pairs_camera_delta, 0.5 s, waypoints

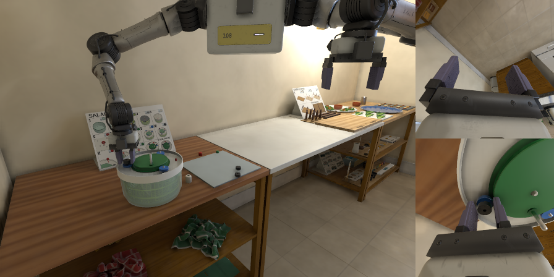R -304 78 832, 1 95 32, 99 -5 12, 33. L 348 -134 546, 1 95 32, 98 4 -17, 94. Base. Camera 498, -1 -95 -32

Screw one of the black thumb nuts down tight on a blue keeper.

R: position x=+0 y=+0 z=+0 rotation rx=-0.9 ry=-59.4 rz=-20.2 | L: position x=+0 y=+0 z=+0 | base forward=+0 left=+0 turn_left=+0.0
